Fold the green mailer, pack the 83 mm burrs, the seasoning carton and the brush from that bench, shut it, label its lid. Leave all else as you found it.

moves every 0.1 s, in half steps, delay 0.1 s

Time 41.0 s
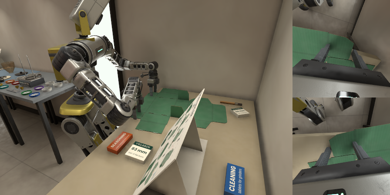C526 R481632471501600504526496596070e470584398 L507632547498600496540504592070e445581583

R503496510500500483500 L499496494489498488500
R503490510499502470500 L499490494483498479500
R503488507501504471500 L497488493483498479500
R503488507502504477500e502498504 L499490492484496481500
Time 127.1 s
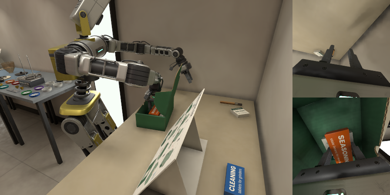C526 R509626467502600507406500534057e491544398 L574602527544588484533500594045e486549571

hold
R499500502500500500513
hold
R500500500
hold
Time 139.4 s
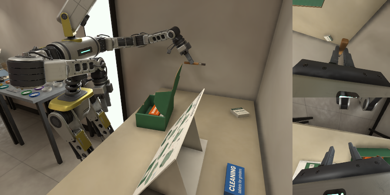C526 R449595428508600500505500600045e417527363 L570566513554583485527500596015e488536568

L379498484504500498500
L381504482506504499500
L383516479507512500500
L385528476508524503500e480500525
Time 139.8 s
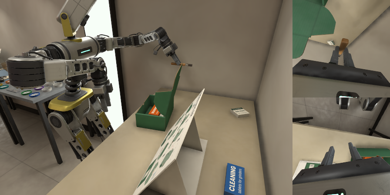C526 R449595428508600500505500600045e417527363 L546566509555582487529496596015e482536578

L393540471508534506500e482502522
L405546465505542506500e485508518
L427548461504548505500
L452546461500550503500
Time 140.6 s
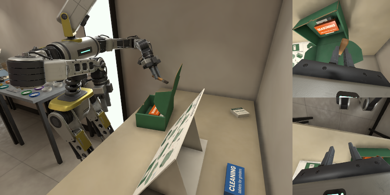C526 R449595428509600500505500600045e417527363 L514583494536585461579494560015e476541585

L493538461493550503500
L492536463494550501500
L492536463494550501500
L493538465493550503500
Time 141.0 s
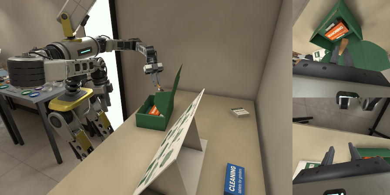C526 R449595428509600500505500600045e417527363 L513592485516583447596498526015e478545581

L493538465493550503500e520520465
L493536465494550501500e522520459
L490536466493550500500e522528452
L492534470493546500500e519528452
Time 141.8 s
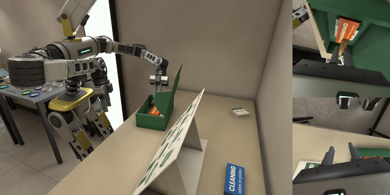C526 R449595428508600500505500600045e417527363 L510605473479579442594500466015e485554567

hold
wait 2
L501500498502500501500
hold
L500500500
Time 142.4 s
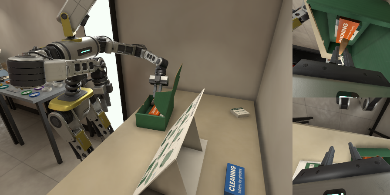C526 R449595428509600500505500600045e417527363 L510605473479579442594500467015e485554567

hold
hold
L503540500
L507576497
L506572499
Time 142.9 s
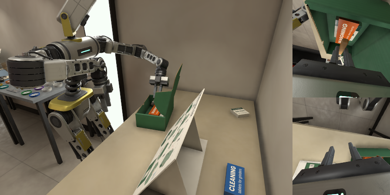C526 R449595428509600500505500600045e417527363 L510608473479579442594500466015e485556566

L503544500
L500520500
L500506500
L500502500
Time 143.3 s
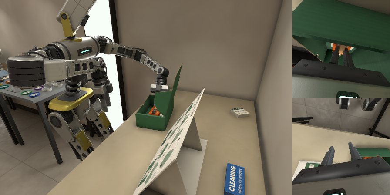C526 R449595428509600500505500600045e417527363 L511619472479579442594500466015e484561563

hold
R509498501 L500500500500500500513
R550488506499502492500
R592478511497506483500 L500492500
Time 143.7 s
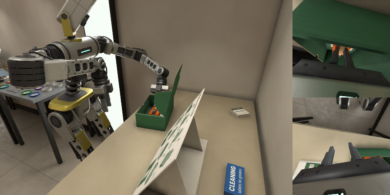C526 R450595428509600500505500600045e417527363 L511620472479579442594500467017e484561563

R613472513498508479500 L497460500
R617470514498508474500 L497424505501498498517e507462517
R617468514497512466500e541484532 L501408520511494498500e509444521
R617466514495514458500e542486534 L506408536524488500500e509438519
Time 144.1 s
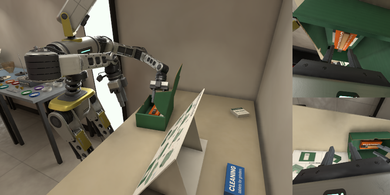C526 R473589431523597497511501599045e427525369 L511611473480579442594500467045e485557566

R619464515495516452500e542492537 L516412550536480501500e511434508
R611466517495516455500 L527414558544476499500
R566480510498510472500 L535416561548474497500
R522494503 L539416559550474498500
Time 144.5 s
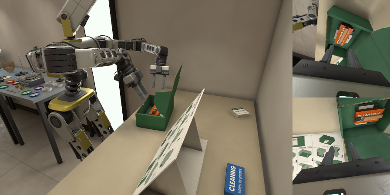C526 R499582434552584489523499597045e437523377 L514591483487592462598506481045e487542568

L540418558550474498500
L545428554546480501500
L566458532527498507500
L584488505506518512500
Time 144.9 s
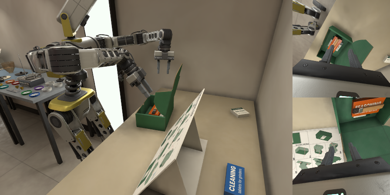C526 R501581435556582488524498597045e438523378 L523573496492600495600508503045e491529560

L576506497496522512500
L555510495496518509500
L543508494495516507500
L540508492495516507500
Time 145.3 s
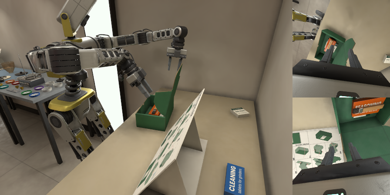C526 R501581435556582488524498597045e438524378 L539572497483599498598516491045e494528545

L541508494495514507500
L532506496497512505500
L517502497
hold
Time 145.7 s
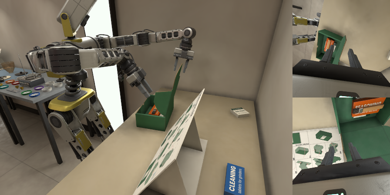C526 R501581435556582488524498597045e438524378 L547573496478597497596521480045e495528529

hold
hold
R520522497498500499485 L499524502497504500485
R538544495 L498546506497510500500
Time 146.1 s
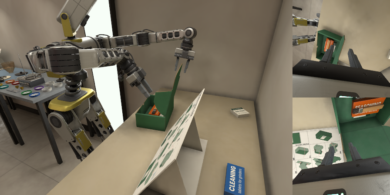C526 R501581435556582488524498597045e438524378 L548573496478598497596521479045e495528527

R544552497500498500500 L499556509497512500500
R539546496 L497550508497512500500
R522528496e509516509 L497530505e501510513
R508508499500500500470e502498501 L499510502498502499470
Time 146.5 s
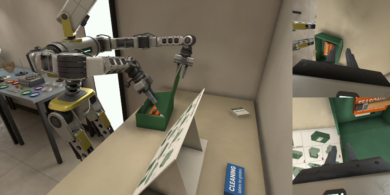C526 R510591434556582488523498597030e441530381 L547584497477597497593521471030e495534532

R500500500 L500498500498500499500
L500500500
hold
L500500500500496500500
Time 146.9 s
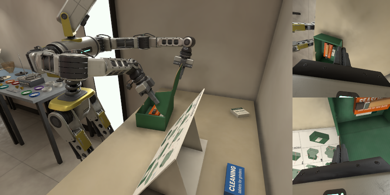C526 R511593433556582488523498597002e442530382 L547585497478597497593520470002e495534533

L493498503503484500500
L485496504506468499500
L476494503510452497500
R499500502498500499500 L470494501511440495500
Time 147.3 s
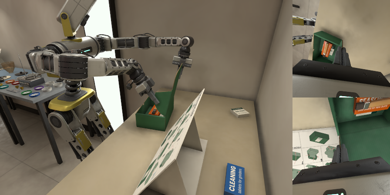C526 R511593433556582488523498597002e442530381 L545585498479598496597520487002e495534537

R498500503498500496500e500500500 L462494498510434492500e494492561
R495500504497502493500 L457494495509430491500
R494502505496504492500 L455496491508428489500
R494504505495504489500 L456498486505428486500
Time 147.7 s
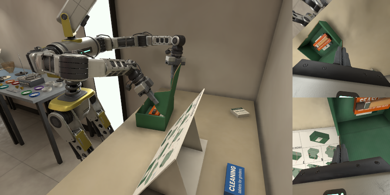C526 R510593434559579486525499597002e442530382 L536584497488599496592512537002e494533551

R491504506495504487500 L458502483503430485500
R490506508495506487500 L459504481499432484500
R491506509494506484500 L462506481497434483500e492494526
R490506508494506484500 L465508480495438482500
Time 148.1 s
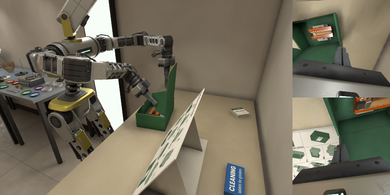C526 R508594435567572480529500596002e443533383 L527584494504600495561501579002e491533559

R490508508495506482500 L471510482493448483500
R490510508494508481500 L475512487492460484500
R490512508493508478500 L476514493491472479500
R487516508492508473500 L473518500490482473500
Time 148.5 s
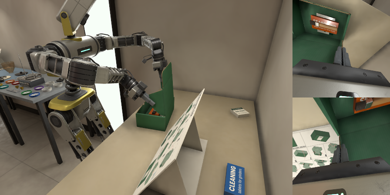C526 R506596437575560472535500594002e446537387 L521586490520598494529500596002e490533562

R483520507489504468500 L472524505487492469500
R484522506488500465500e514538529 L474528509488498465500
R485522504487496466500 L476528510490504466500e483518532
R487520501488494472500 L480524511493506471500e486514524
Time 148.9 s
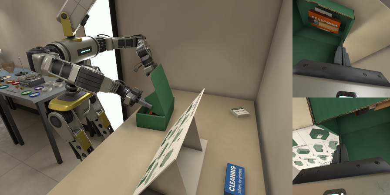C526 R503601438587536467536498593002e448545392 L515592491545588486525502597002e487537570

R492512501493496485500 L489514505496504485500e492508511
L497504500500502497523
hold
L500500500500500500500
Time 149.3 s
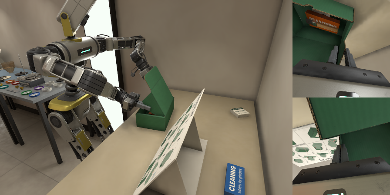C526 R502603438591526467534498594002e449549395 L513595492553583483528502596025e485539573

hold
L495496504503502502500
L471478521512514511500
L450458536522530521500
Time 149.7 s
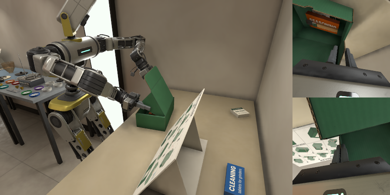C526 R502603438591526467534498594002e449550395 L511594493551584484530500595025e485539573

L471452538531548519500
L506452533532562513500
L536452525532566513500
L557448513529562518500
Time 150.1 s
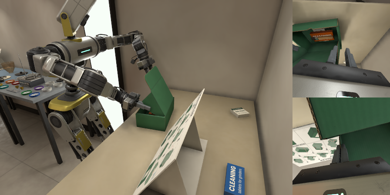C526 R502603438591526467534498594002e449550395 L508583501535593487564486575025e481531580

R500500500 L574446496524552524500
L586446485520540527500
L582450474516538526500e542466409
L572454467514540525500
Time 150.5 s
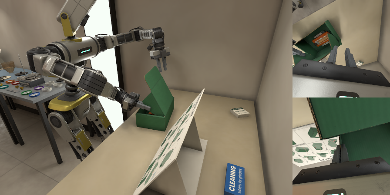C526 R502603438591526467534499594002e449549395 L525571500513599494589491544025e486525570

L548460453512548518540
L502474428507560507540
L466488410504570501540
L450492404501574498500
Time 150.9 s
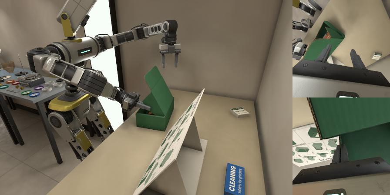C526 R502603438591526467534499594002e449550395 L530564486500600500600500504065e493520549

L458494421500560500500
L479498461500530500500
hold
hold
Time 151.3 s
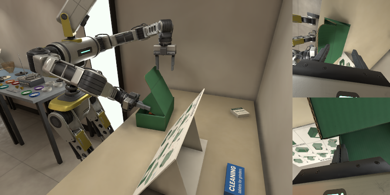C526 R502603438591526467534499594002e449550395 L523563473500600500595500469070e494520538

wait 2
L502500501500500500500
hold
L500500500
hold
L487508501e499496509
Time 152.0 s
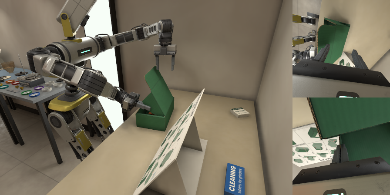C526 R502603438591526467534499594002e449550395 L523563473500600500595500469070e494520538

L462524505e499502526
L449534510
L457540509
L468546507
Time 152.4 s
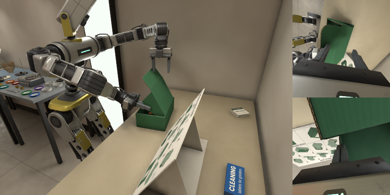C526 R501603438591526467534498594002e449550395 L517567475501600500595499469070e494521543

L479552505
L490554503
L500554500500500497500
L507548497497500493494
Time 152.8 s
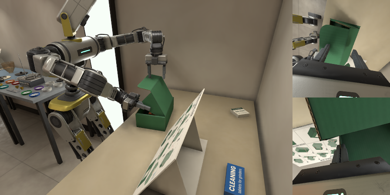C526 R501603438591525467534498594002e449550395 L512577476500600500595500469070e494526546

L511540495496500492500
L511532495497500493486
L511524495497500493500
L510518497497500493490
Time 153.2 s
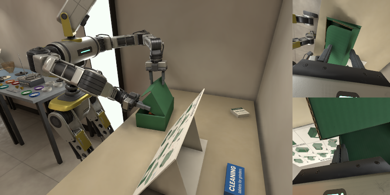C526 R502603438591526467534498594002e449550395 L513585475504600499595496469056e494529546

L503514500499500494500
R499500502500498500523 L500512500499500494497
L500514500e499500504
L499514502498500499500e500498500
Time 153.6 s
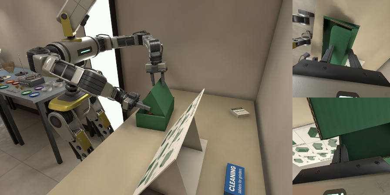C526 R502603438591525467534499594007e449550395 L514586475509600497595490469045e494530547

R501502498
R485508504
R451516517e486548500
R432520516e473568493
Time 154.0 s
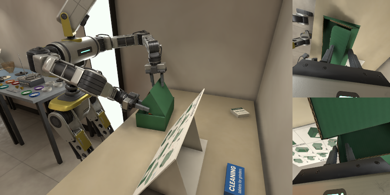C526 R500603439591526468534498594025e449550395 L513587475510599496594489469045e494529548

R444514500e468554483
R460504470e458532458 L502508501501498498500
R468496431e433514421 L496514502500498497500
R475492424e429504421 L489522505499500494504
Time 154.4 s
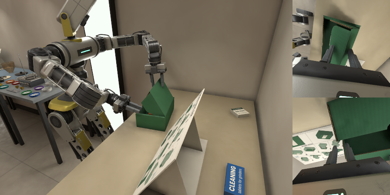C526 R488606438591526468534498594025e442561390 L513588475510599496595489469045e494530548

R490494459e460500460 L484532506499500492500
L483538507496500488500
R502502501 L481544509494500484500
R500502500 L484546508494498481505
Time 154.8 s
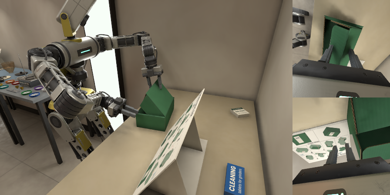C526 R484604428591526468533498594025e432562379 L510592476518598494593481469050e494531551

L488546506494498481500
L489542505494500481506
L493542503494500484500
L484536506498500496497
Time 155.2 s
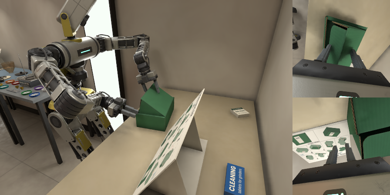C526 R484605428591526468534498594025e432562379 L506601478532594489589466471062e493536554

L464526514505500513500
L460522516511500530500
L477524508514500539500
L497526500515500542500
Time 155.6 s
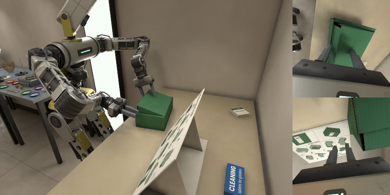C526 R484605428591526468534498594025e432562379 L500607480526596492592473470059e493539554

L507524497513500541500
L508518496509500533503e505506472
L504510498504500515503
L503502500
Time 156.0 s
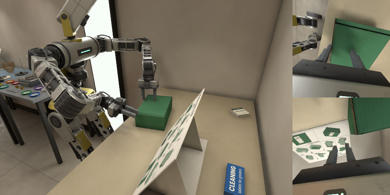C526 R484605428591526468534499594025e432562379 L499611480496600501595504469062e494541549

L502502501500500500500
hold
hold
hold
R487498449499500502500e442500454 L506466499501494498500
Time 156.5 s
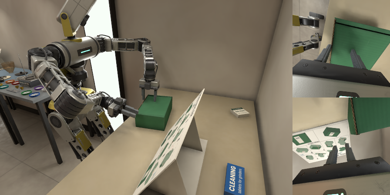C526 R484605428591526468534498594025e432562379 L500612479495600501595505469062e494541549

R471494399493500503540e390484413 L510434497501486498500
R461492378483498507540 L515438489501472498500
R463494381474496513540e383448430 L524462487501458498462
R468496382466494517516e375448444 L531480487500454500500
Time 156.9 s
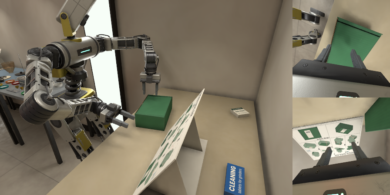C526 R478603407590527466532509594074e414557366 L503601478496600501599504485062e494536549

R466496378460494518500e376450461 L530486485501454498500
R465496380460494518500e380456479 L530488485501452498500
R465496380459496520500e389458491 L529490486500452497500
R465496380459496520500 L529490486500454497500
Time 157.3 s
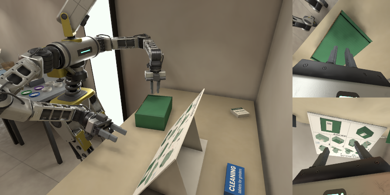C526 R471603380588529462525540588080e387546356 L509597475497600500598503521024e495534545

R467496379462494520500 L529490486500454497500
R467496379461494521500 L529490486501452498500
R466494381459494520500 L529492486501452498500
R466496381460494518500 L530492485500454497500
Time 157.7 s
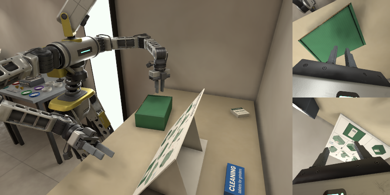C526 R463602353585530457512569572080e367539358 L516595472498600500583502555024e495534541

R466496381460496518500 L528492488501458496500
R466496381461496521500 L517494493501474498500
R466494381461494521500
R465492380460494518500
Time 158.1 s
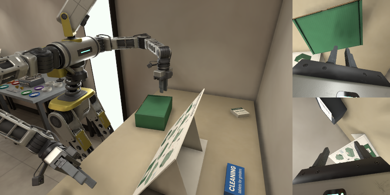C526 R456600327582529451497588547080e359536360 L521594470500600500567500574024e495533537

R465494383460496518500 L500500500500500500500
R468494382459496520500
R469494391463494518500
R479496432478496511500
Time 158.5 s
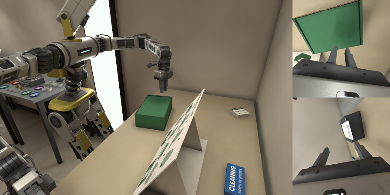C526 R449599300581525446482597517080e360536360 L521594470500600500567500574024e495533537

hold
hold
hold
R515540493500498500460
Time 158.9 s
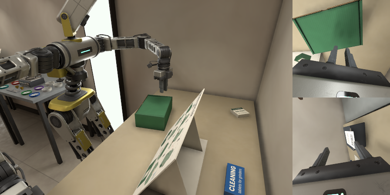C526 R447599295581524446479597511080e362537359 L521594470500600500567500574024e495533537

R529574486500496500460
R540568484500496500462e585536487
R540542482e572528495
R541518480e552528500 L499500502
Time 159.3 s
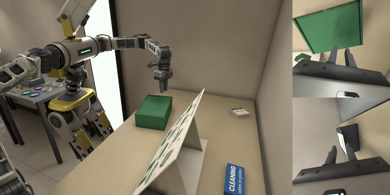C526 R454611292582524448478597510030e375543357 L521594470500600500567500574024e495533537

R533516484e535526503
R520508489
hold
hold
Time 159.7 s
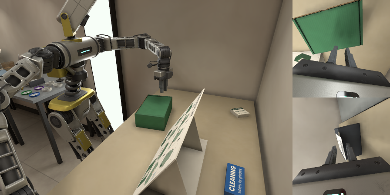C526 R460613289582524448478597510030e384548357 L521594470500600500567500574024e495533537

R500500500500500500470
hold
hold
hold
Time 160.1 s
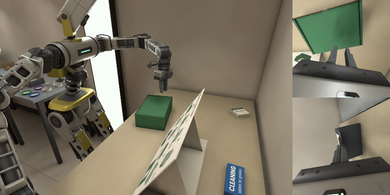C526 R460613289582524448479597510000e384548357 L521594470500600500567500574024e495533537

hold
hold
hold
hold
R493502503
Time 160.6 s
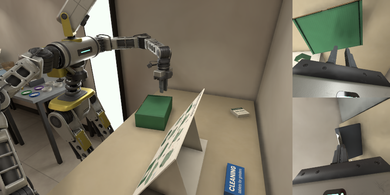C526 R460613289582523448479597510000e384548357 L521594470500600500567500574024e495533537

R488500506
R481498509
R476490513
R483460507
